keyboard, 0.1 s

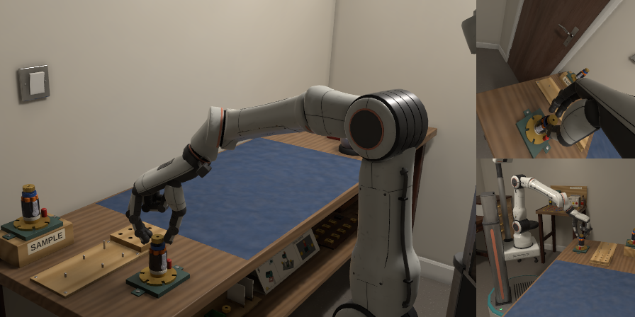R -163 582 1140, -2 100 2, -99 -2 13, 28, tips 21 41 177, 34 91 178, 9 91 178, -14 57 94, -30 56 84. Base. Camera 703, 1 33 95, 100 -3 0

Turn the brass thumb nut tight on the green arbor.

> q8
